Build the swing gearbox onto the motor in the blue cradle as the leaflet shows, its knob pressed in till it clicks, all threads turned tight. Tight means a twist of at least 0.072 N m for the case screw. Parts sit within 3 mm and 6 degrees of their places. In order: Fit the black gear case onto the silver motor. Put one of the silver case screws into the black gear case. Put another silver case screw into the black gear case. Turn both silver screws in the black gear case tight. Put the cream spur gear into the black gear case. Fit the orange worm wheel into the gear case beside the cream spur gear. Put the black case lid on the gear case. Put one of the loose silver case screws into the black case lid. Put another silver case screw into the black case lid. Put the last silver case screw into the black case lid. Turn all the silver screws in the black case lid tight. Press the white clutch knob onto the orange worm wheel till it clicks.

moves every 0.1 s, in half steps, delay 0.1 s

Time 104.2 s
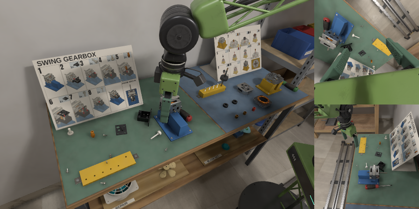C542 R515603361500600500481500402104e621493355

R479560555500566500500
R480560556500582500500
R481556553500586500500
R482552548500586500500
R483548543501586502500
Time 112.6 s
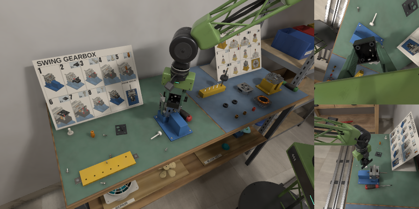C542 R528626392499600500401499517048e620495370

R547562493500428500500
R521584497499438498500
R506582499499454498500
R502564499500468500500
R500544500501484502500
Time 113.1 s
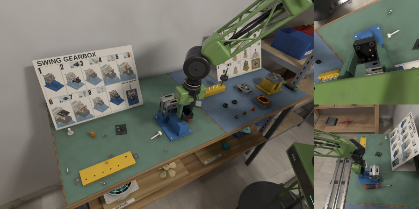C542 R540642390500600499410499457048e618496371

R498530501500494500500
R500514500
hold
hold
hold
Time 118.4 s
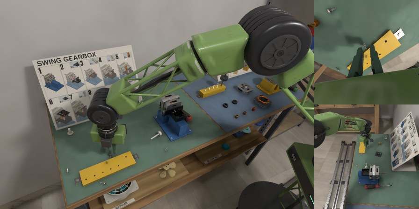C542 R467664356501600500600499497018e565541354

R502498499
hold
hold
hold
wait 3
R499514514500496500500
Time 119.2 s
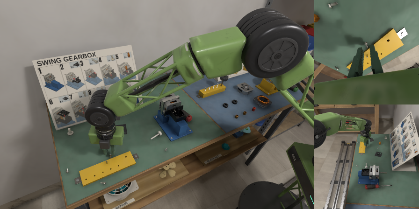C542 R466665355500600500600500498018e565541353

R498528524500492500500
R498534520500494500500
R501528509
R502520503500498500500
R501514502
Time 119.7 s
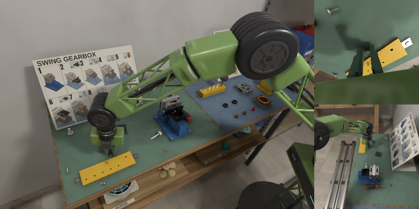C542 R466671359500600500600500502018e563544356

hold
R500506500
R500506500500500500491
R500506500500500500491
R500506500500500500491
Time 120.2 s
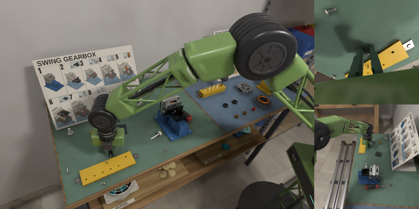C542 R466672359500600500600500503015e562545356

R500502500500500500491
hold
hold
R500498500
R500478500
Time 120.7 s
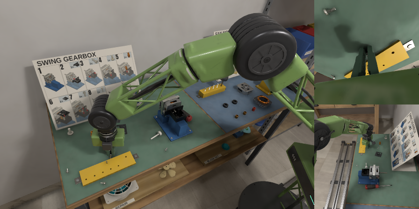C542 R466673359500600500600500503008e562545356

R500458500
R500466500
R500490500
hold
hold
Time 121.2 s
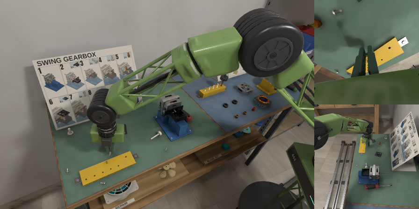C542 R466667359500600500600500503008e564542356

R523486512499514498500
R551474527498532497500
R577458540496552498500
R588456543493568497500
R588452543493578497500
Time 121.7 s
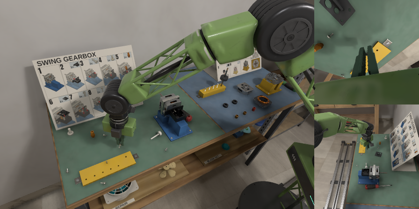C542 R479660365501600498596499473008e571533359

R580456541491582496500
R574462537491582496500
R571462537490582499500
R567464534492582502500
R565468535492582502500
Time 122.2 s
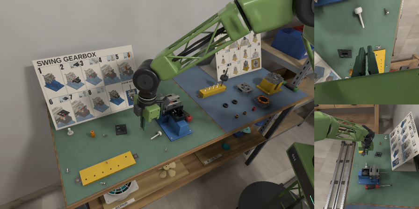C542 R500649376496599489549492413008e590516368

R564474536492582502500
R568478539493582504500
R571482541494582506500
R573486545497580507500
R574492546499578505500
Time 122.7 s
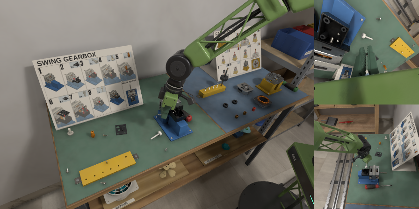C542 R519643387483598491473486405008e609502373

R577496547499576505500
R582502551500570507500
R584506550500564507500
R559524537500550504500
R527544519501534502500
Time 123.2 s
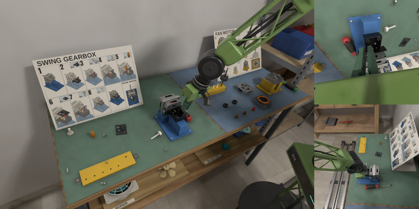C542 R541643400474596504421481441008e626493375

R506548506502518499500
R501536502
R500520500
hold
hold
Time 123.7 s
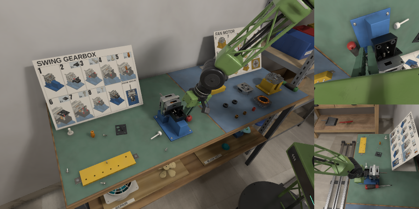C542 R543652402475596508415482451008e621496377

hold
hold
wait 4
R496500505498500501500
R493500509
R493500511
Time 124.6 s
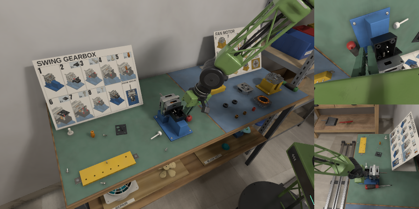C542 R542652402474596507415481451008e620496377

R495500510
R496500512
R496500512
R494500513500502500500
hold
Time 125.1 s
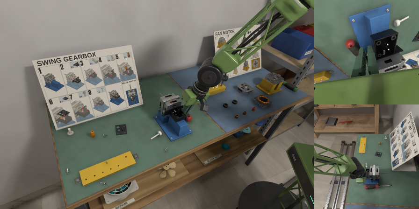C542 R541652404475597506415481451008e620496379

hold
hold
R494500506
R496500505
R498502504
R498504504
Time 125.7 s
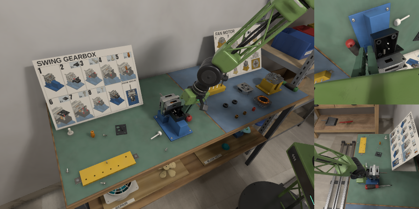C542 R541652404475597506415481451008e620496379

R495504503
R495502503
R499498498
R501494497
R500496500
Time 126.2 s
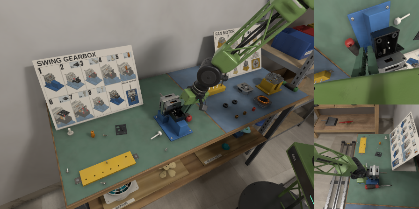C542 R541652405475597507415481451008e619497379

hold
R503500501
hold
R503502501
R500504500
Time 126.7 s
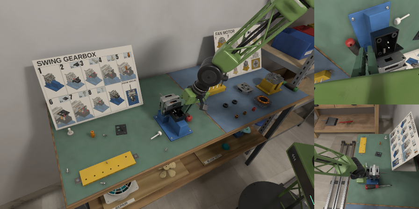C542 R541652405475597507415481451008e620496379

R500504500
R497502499
hold
R499498498
hold
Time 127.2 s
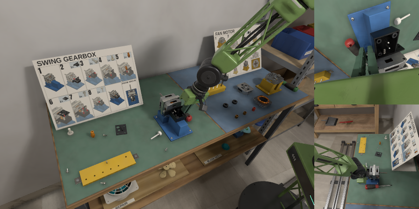C542 R541653405475597507415481451008e619497379

R500498500
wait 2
R498500504
R495500508
R495500508
R493500511
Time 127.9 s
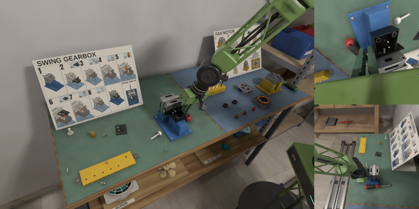C542 R541652405475597506415481451008e619497379

hold
hold
hold
R494500506
R498500504
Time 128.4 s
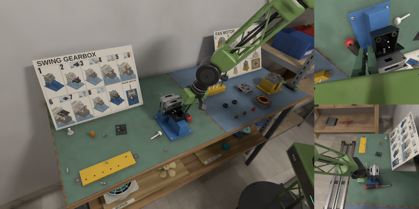C542 R541652405476597506415481451008e619497380

R498500504
R498502504
hold
R495500503
R495498503
R495496503
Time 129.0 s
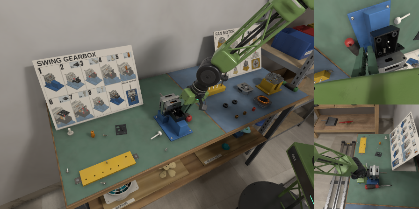C542 R541653405475597506415481451008e619497380

hold
R498496504
R500498504
hold
R500500504
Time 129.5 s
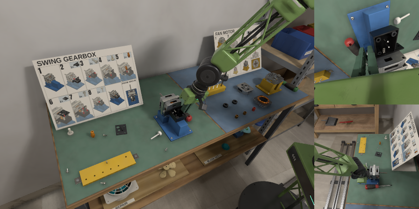C542 R541652405475597506415481451008e620497380

R498502504
hold
R497504502
R497502502
R497498502
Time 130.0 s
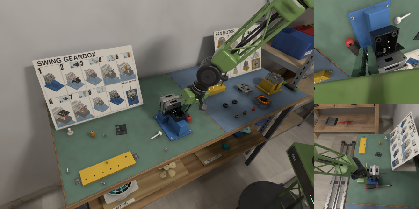C542 R541653406475597506415481451008e619497380

hold
hold
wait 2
R500500500
R498500504
R497500507
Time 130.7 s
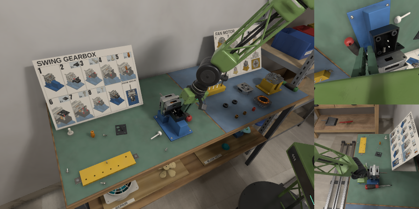C542 R540652406475597507415481451008e619497380

hold
hold
hold
R500500500500500500510
R500500500500500500506
hold
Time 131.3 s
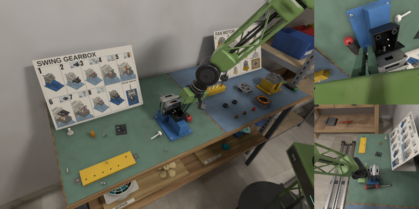C542 R540652407475597507415481451008e619497380

hold
hold
R502500496
R502500496500500500486
R501500497
hold
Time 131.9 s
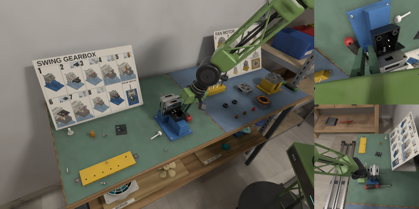C542 R540652406475597507415481451009e619497380

hold
hold
hold
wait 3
R498500504
R497500507
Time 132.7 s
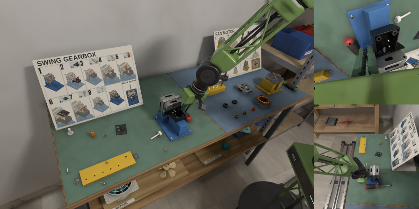C542 R540652406475597507415481451008e619497380

hold
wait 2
R498500504500500500510
R499500503500500500506
R501500502
hold
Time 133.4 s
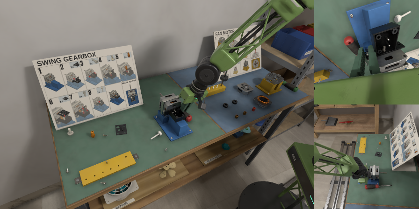C542 R540652407475597506415481451014e619497380

R502496499
R508472498
R508446493500500500504
R482442478
R443456459500502496500
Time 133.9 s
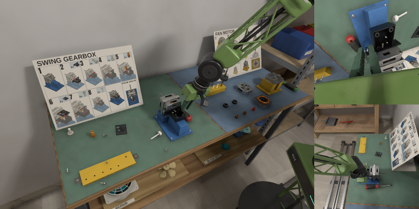C542 R541646406475597506415481451014e624494378

R412476446499502494500
R397492441499502494500
R392500436499502494500
R391502435499502494500
R392506436497502495500
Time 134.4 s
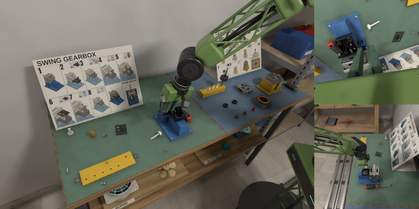C542 R518640391480598506413485453018e613499370

R392512436496502493500
R394518435496502493500
R394524435499502494500
R395530437499502494500
R396536439496502493500
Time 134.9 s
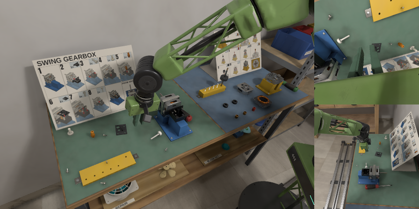C542 R489643374488599504411491455018e591514362

R397540441496502493500
R398538438499502494500
R396538436497502495500
R396538439497502495500
R398538442497502495500
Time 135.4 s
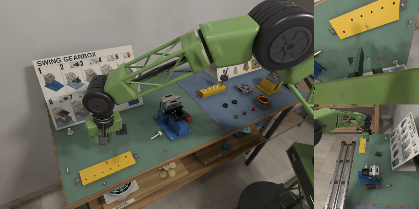C542 R460653356495600502410496457018e567539353

R404536441498500497500
R415532451499500498500
R428528457499502498500
R444522468
R459516478
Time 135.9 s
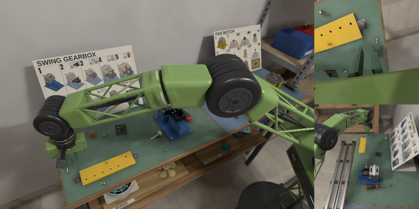C542 R435662341500600500409500458018e547570345

R478506490
R493502497
hold
hold
hold
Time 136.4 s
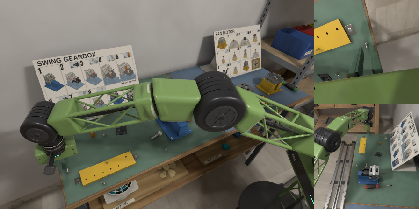C542 R430664338500600500409500459018e543578343

hold
hold
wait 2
R503514489500506500500
R508530481500514500500
R507534484499512498500
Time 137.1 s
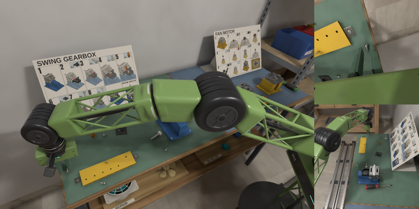C542 R430667337499600500408499462018e543578343

R503526493500506500500
R501520497500502500500
R502514499
hold
hold
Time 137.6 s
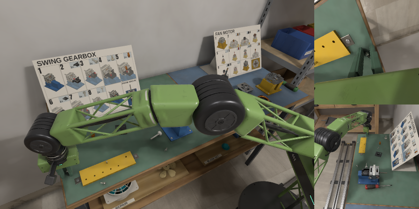C542 R431672335500600500406500466018e543580342

R500504500500500500482
hold
hold
hold
hold
hold
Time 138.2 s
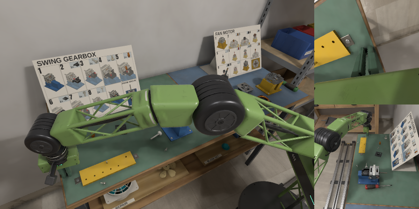C542 R431673335500600500406500466008e543580342

R500488500
R500464500
R500458500
R500478500
hold
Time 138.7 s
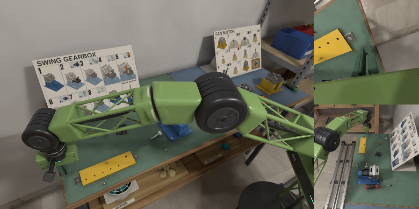C542 R431667335500600500406500466008e544578342

hold
hold
R526494517502500499500
R556486534503498498500
R584474550504496500500
